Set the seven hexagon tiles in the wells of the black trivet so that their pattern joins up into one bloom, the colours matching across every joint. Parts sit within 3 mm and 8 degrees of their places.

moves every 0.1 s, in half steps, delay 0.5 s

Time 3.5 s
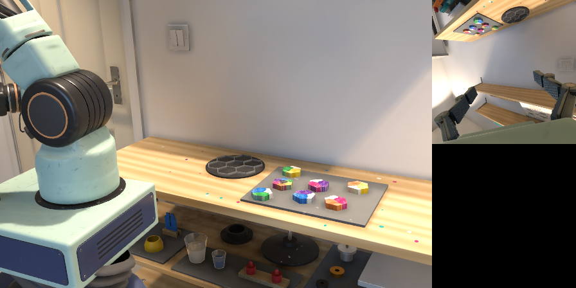C519 R434559514590507543457513589138e389475451

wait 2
R502504501501502503500
R508508502502506505500
R512512504502508505500
R515516505503510508500
R520522505505514512500e507504526
R524528505506518514500e513504533
R528532507507522517500e514504536
R531536509510524521500e514504538
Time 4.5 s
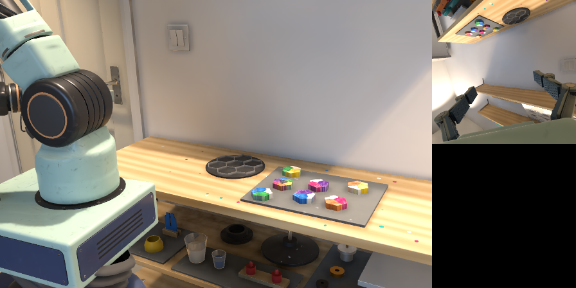C519 R435561514591509540459511591138e389475452

R535542511512526521500e517506542
R537544511514530522500e523508545
R539548512516534526500e528508547
R540550513518534527500e533506550
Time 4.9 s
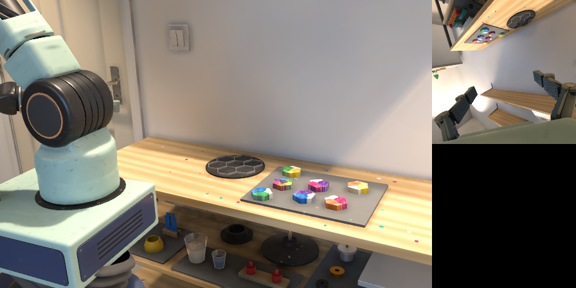C519 R440566515594516530470504595138e390476457

R544552515521538526500e539508553
R545554518523540525500e545510553
R547556521525542526500e552510553
R553556524530544526500e557510551
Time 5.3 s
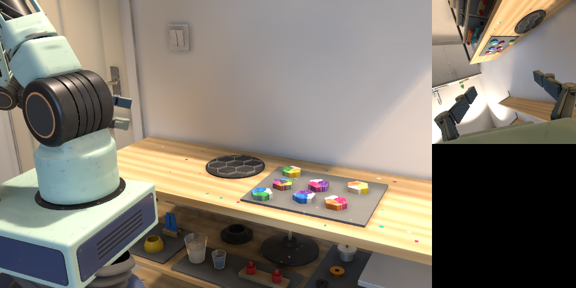C519 R448575517595529511492491599138e394478467

R556554527532546525500e563510549
R560554532533548523500e571512546
R565552535534550521500e577512543
R572550535537552520500e582512536
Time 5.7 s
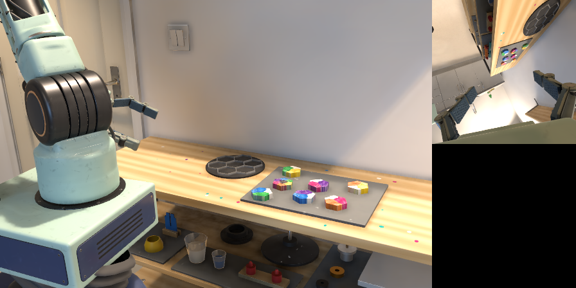C519 R457587521588546489525475594138e401481478

R580546537540552518500e585512531
R587542536539552515500e589512524
R594536535540552513500e592512517
R603532535541554511500e594512509
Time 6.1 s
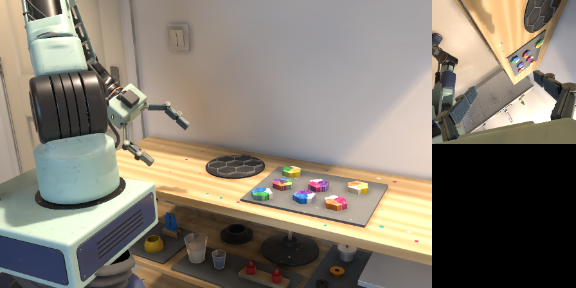C519 R470599527571565473561463570138e415484490

R607526531540552509500e592512503
R617520525540552504500e591512496
R623516518541552503500e590512489
R623510512539550502500e587510483
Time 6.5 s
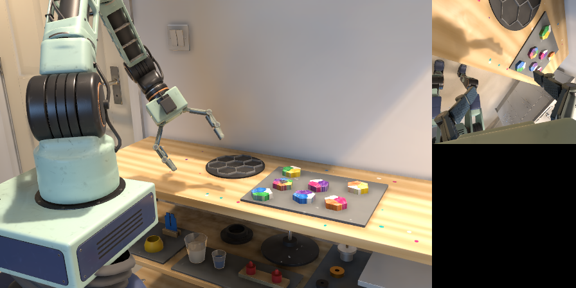C519 R488609535550581469586457527138e433488498

R627504505538548501500e584510479
R627502496534546499500e578512474
R624498488533544496500e572512471
R621494482531540495500
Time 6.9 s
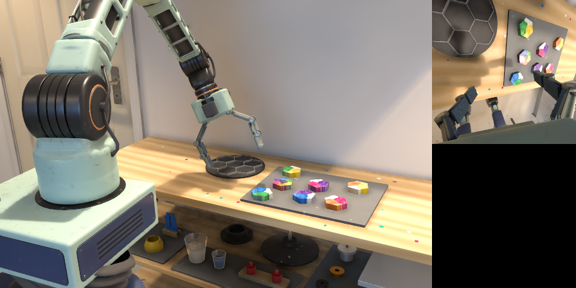C519 R513615541534591478589461477138e454492500

R617492475529538496500
R608492471525536495500
R598490468523532494500
R588488467521530495500
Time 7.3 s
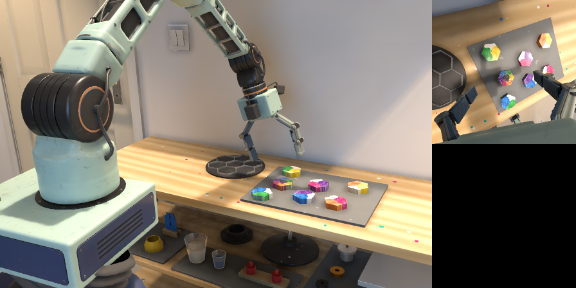C519 R541616542528596491572473437138e473495496

R578488469518526495500e538504468
R568490471516520495500
R555492474512516495500
R540494477509514495500
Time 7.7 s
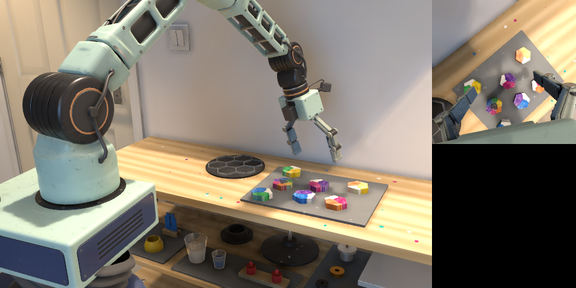C519 R566615536531595502550486414138e487498489

R527494486506510496500
R513496491
R504500497
R500502500500500500500
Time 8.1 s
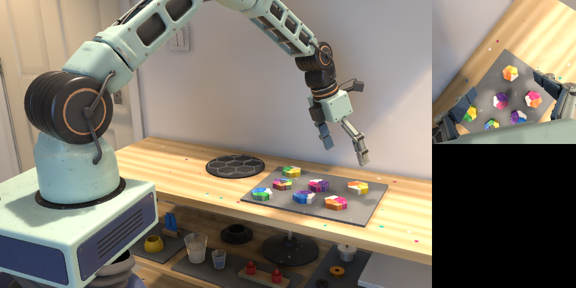C519 R582612529535593509533497406138e495499483

hold
hold
R500512500500500500460
R500528500500500500460
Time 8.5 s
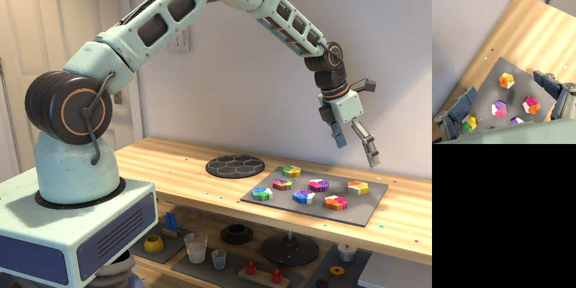C519 R587611527537592510527500404138e498500481

R501542498500500500460
R499546497500500500460
R498546499500502500460
R500540500500502500461
R500532500
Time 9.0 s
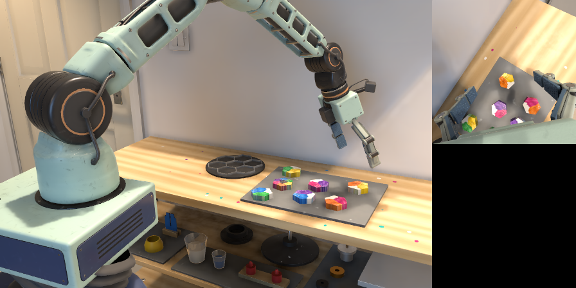C519 R587612527537592510527500404137e498500481

R501524498
R500514500
hold
hold
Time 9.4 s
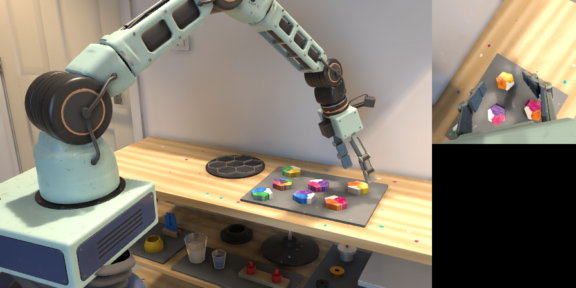C519 R587622526537593510526500403089e500506483

R500500500500500500476
hold
hold
hold
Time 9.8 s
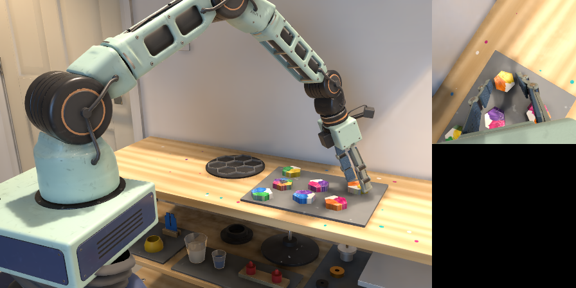C519 R587628526537593509526500403064e501509484

hold
hold
hold
hold
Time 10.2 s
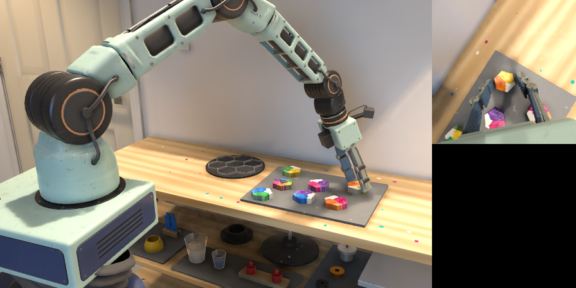C519 R587628526537593509526500403057e501509484

R495486502
R488470505
R473458514500498500500
R456456521500496500500
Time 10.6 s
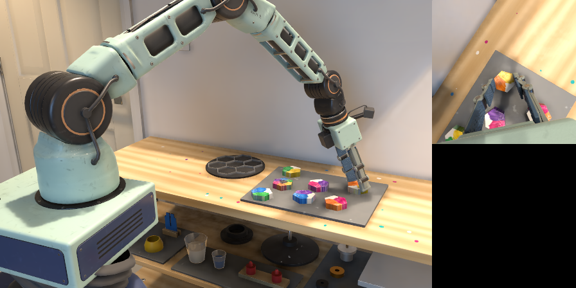C519 R587628526537593509526500403049e501509484

R432458533500492500500
R412462543500492500500
R402472550500492500500
R399480551497492501500
R400486549499492502500
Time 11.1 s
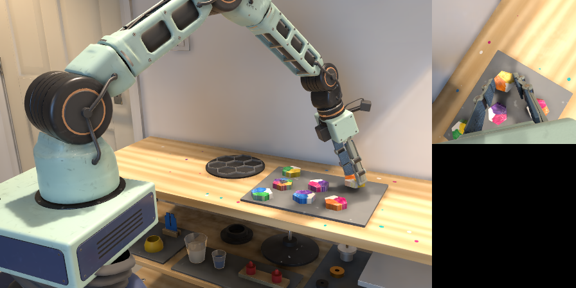C519 R584622528537592510526500404049e498504484

R397490550499492502500
R397494550499490502500
R396498551499490502500
R398502552500492500500
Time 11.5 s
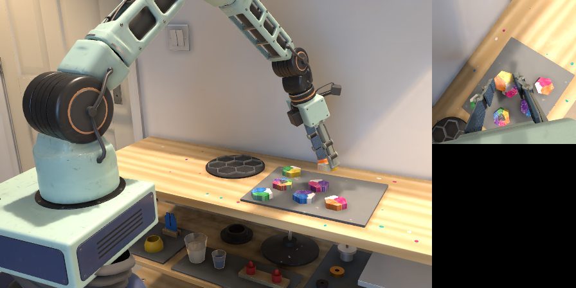C519 R566614537537592513532500405049e486494487

R398506552500492500500
R399510551500492500500
R403514548499492502500
R415518541499490502500
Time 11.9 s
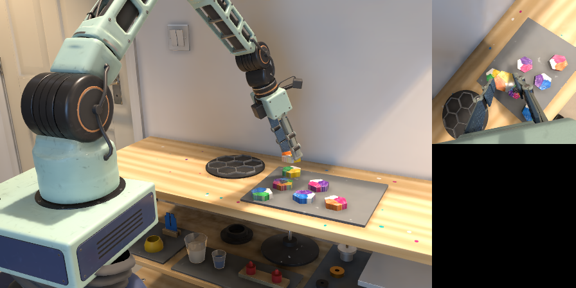C519 R544611547535592515538500408049e471488491

R429520534500490500500
R447520525500492500500
R462520519500494500500
R478522514
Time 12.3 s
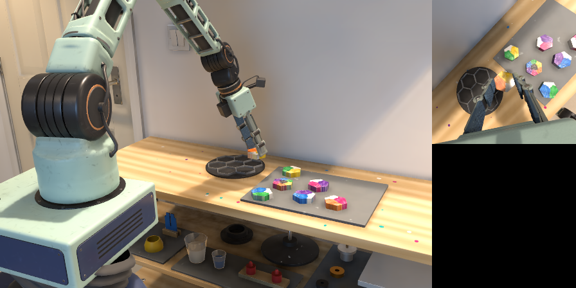C519 R521612559534592517544500410049e457488496

R488520507502498501500
R495512502
R498504499
R500500500
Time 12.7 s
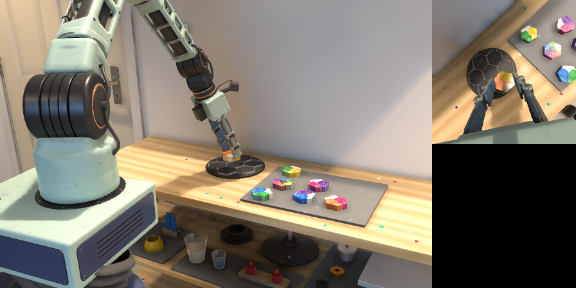C519 R505617567533592519550499413049e448490500

hold
hold
R502504501
R504506502
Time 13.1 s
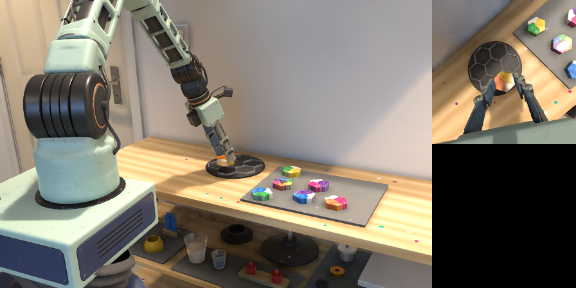C519 R502621568533592520552500414049e447493502

R505508503
R503508504
R502508501
R500508500
R500510500
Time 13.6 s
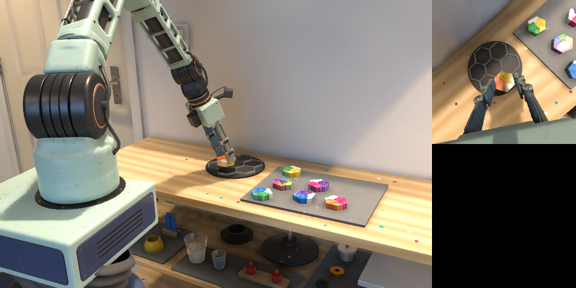C519 R502621568533592520552500414049e447493502

R500510500
R500510500
R500510500
R500512500
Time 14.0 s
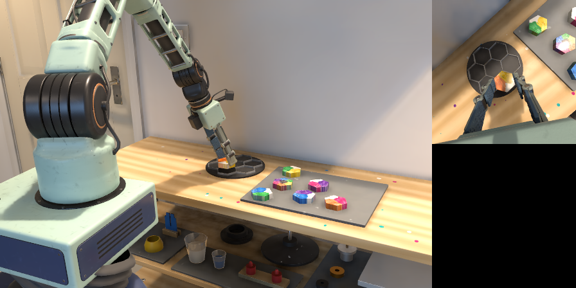C519 R503623569533592520552500414049e448494503

R500510500
R500510500
R500510500
hold
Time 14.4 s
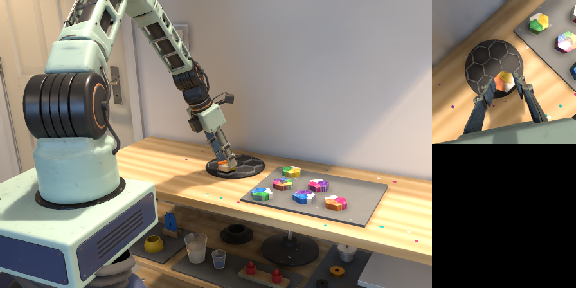C519 R503625569533592520552500414049e448496504

R500500500
hold
hold
hold
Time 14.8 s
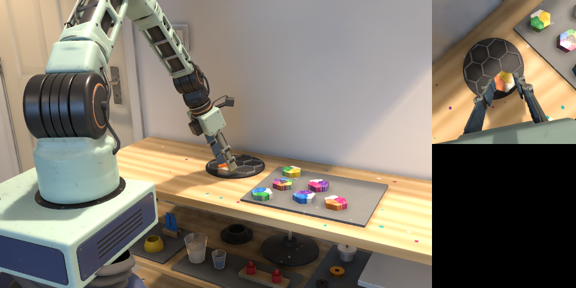C519 R503628569533592520552500414049e448497505

hold
hold
R500500500500500500515
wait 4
R503488499
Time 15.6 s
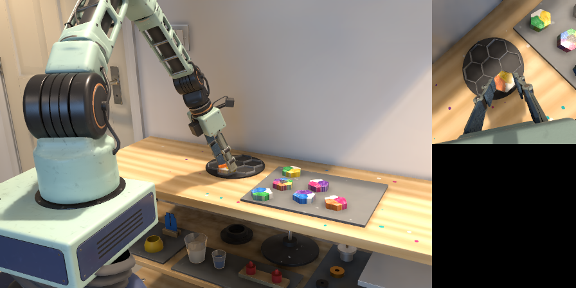C519 R503628569533592520552500414049e448497505

R507472495
R521460479500502500500
R537454462
R556458445500502500500
R573462429499504502500
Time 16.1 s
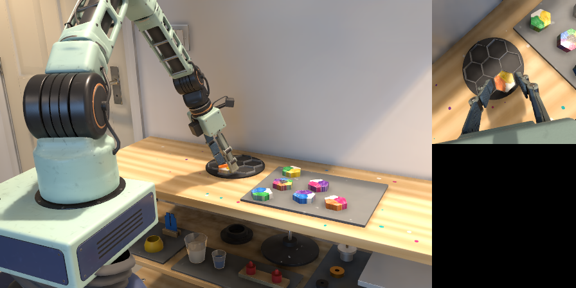C519 R503628569533592520552500414064e448497505

R582472420497504501500
R584480416497504501500
R584488416500504500500
R586492417500504500500
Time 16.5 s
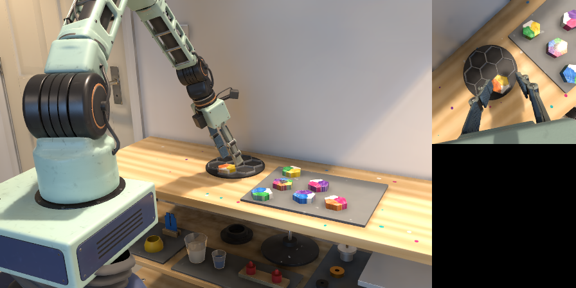C519 R507620565533592520551500414064e450491500

R586496416500504500500
R586500416499504502500
R586502416499504502500
R586506416500504500500
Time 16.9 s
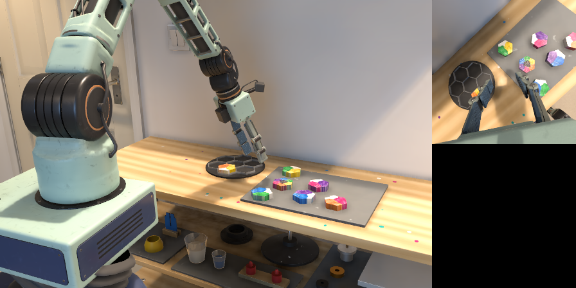C519 R524613548533593518549500413064e462483490

R577512425500504500500
R569516432498504499500
R556518445500504500500
R543520459500504500500
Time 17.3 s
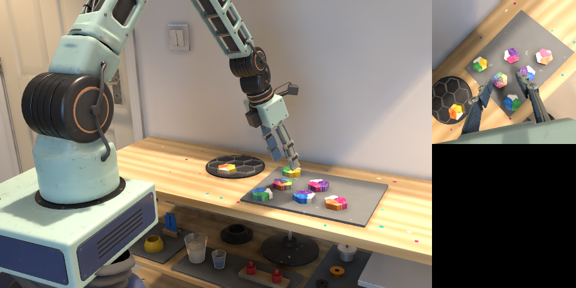C519 R543612529533593517546500411064e476481480

R527520473
R517520484
R509512491
R502506496
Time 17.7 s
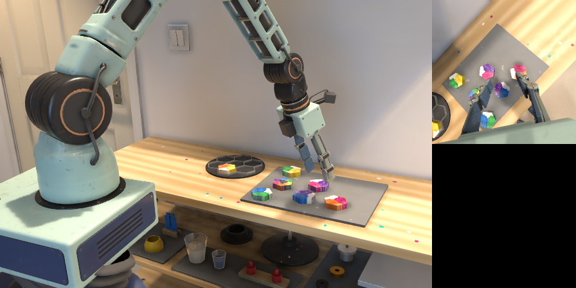C519 R560615512533593516543500410064e489483470

hold
hold
R500518500500502500500
R500534500
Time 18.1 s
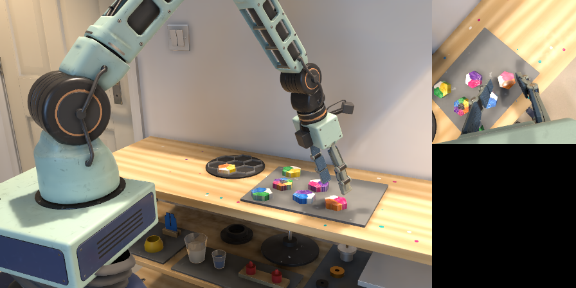C519 R567619506533593515542500409064e495486467

R501538503
R499532502
R500518500
hold
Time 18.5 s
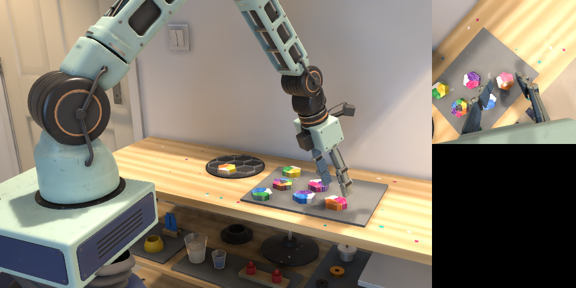C519 R567620505533593515542500409064e496486467

hold
R500498500500500500476
hold
R500500500
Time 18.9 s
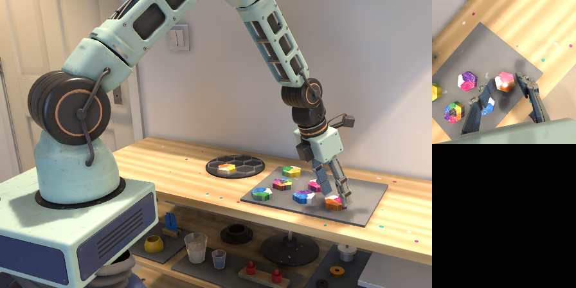C519 R567627505533593515541500409064e498491469

hold
hold
hold
hold
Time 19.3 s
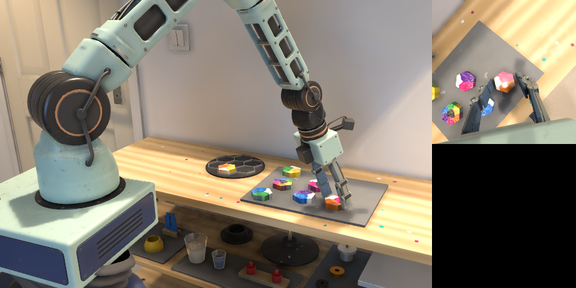C519 R567628505533593515541500409061e499491470

hold
R496486504
R490468511
R473456527500492500500
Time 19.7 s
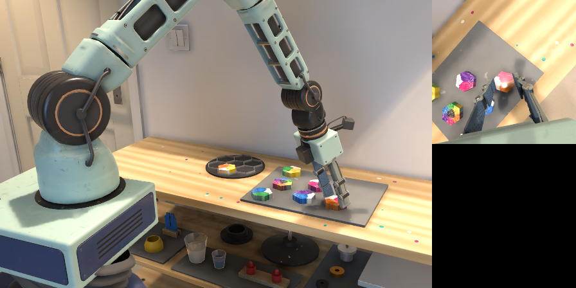C519 R567628505533593515541500409049e499491470

R456456543500482500500
R440462562500472500500
R426468577499466502500
R420476585499464502500
R416482588500464500500
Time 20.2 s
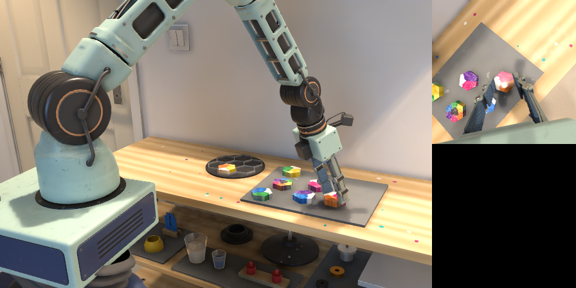C519 R567625506533593515541500409048e496489469

R418490584500466500500
R418492584500464500500
R416496588502464501500
R416500588502464501500
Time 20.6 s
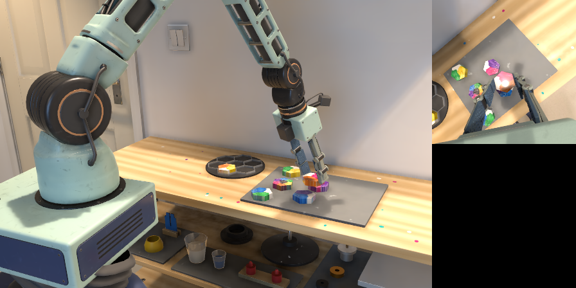C519 R554616519530593521558500419048e489483469

R419504587500464500500
R419506587500464500500
R419510587502466501500
R420514585502466501500e508534533
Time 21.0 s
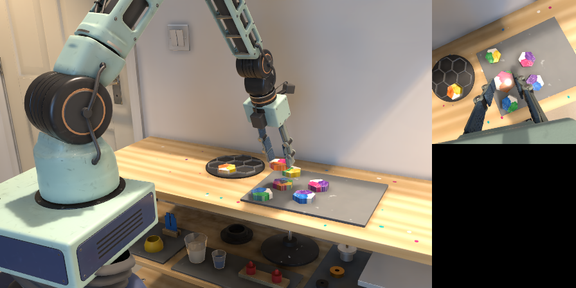C519 R536613538523593528578499437048e484481473

R429518576500464500500e514538531
R441520565500464500500
R455522549502470501500
R469522536502474501500
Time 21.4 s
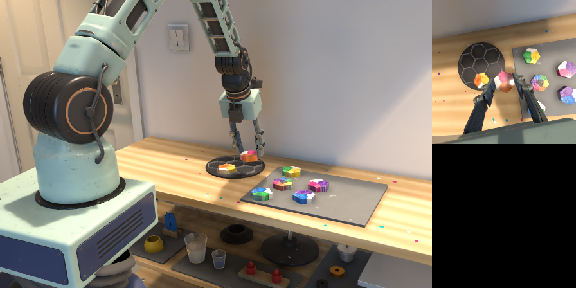C519 R518614558515593533592499461048e481484480

R482520522502482501500
R490520511502492501500
R496514504502496501500
R499504502
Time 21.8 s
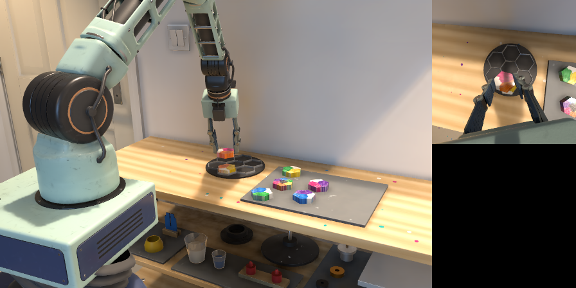C519 R502618575505594535599499487048e483492487

hold
hold
hold
R500502500
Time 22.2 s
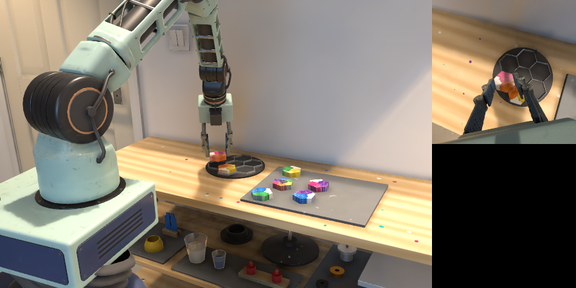C519 R497623580500593536600500501048e486498490

R500506500
R498508499
R498508499
R500510500
R500512500
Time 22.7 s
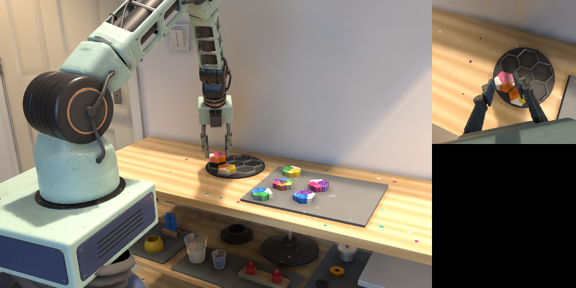C519 R496623581499593536600500502048e486499490

R500510500
R500510500
R500510500
R500510500
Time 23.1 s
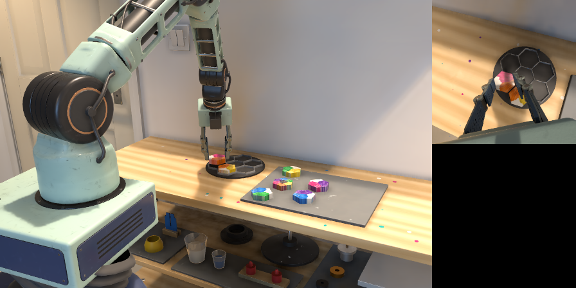C519 R496625580499593536600500502048e486499491

R500508500
hold
hold
R500504500500500500515
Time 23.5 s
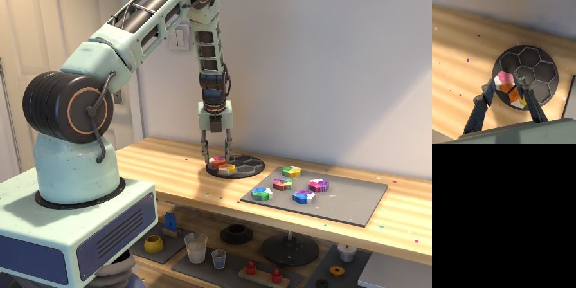C519 R496627580499593536600500502048e487501492

hold
hold
hold
hold
hold
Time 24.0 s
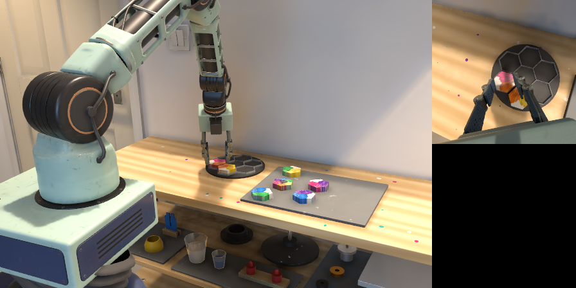C519 R496628580499593536600500502048e487502492

R501492498
R502476496
R511462487500502500500
R526452475500506500500
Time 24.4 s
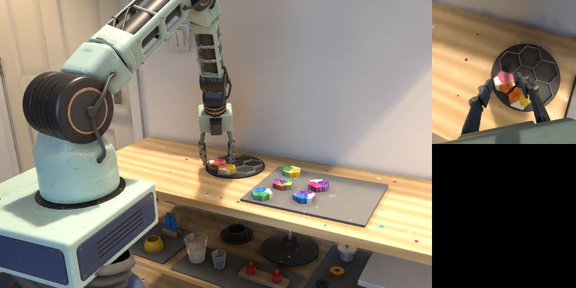C519 R496629580499593536600500502064e487502493

R545450455500510500500
R562454437500512500500
R576464424500514500500
R581478417499514502500
